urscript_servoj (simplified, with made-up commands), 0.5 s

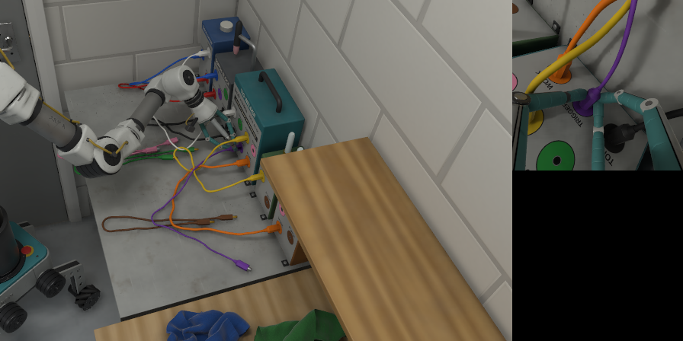R joints 24 30 -28 79 -3 -85 -47, 625 -510 59, 27 -57 -77, 46 78 -42, 7, tips 0 -22 196, 5 1 200, -1 2 199. Torso joints 482. Base. Camera -438 -1157 1372, 59 30 -75, 58 -81 13
servoj([0.4244, 0.5199, -0.4839, 1.3746, -0.0507, -1.4841, -0.8239])
rq_move(245)
set_thumb([0.000, -0.022, 0.196])
set_index([0.005, 0.001, 0.200])
set_middle([-0.001, 0.002, 0.199])
set_torso([0.482])
set_base([0.000, 0.000, 0.0000])

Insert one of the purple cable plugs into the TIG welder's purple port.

servoj([0.4087, 0.5220, -0.4827, 1.4031, -0.0550, -1.4887, -0.8220])
rq_move(134)
set_thumb([0.000, 0.022, 0.177])
set_index([-0.052, -0.030, 0.154])
set_middle([0.052, -0.030, 0.154])
set_base([0.000, 0.000, 0.0001])
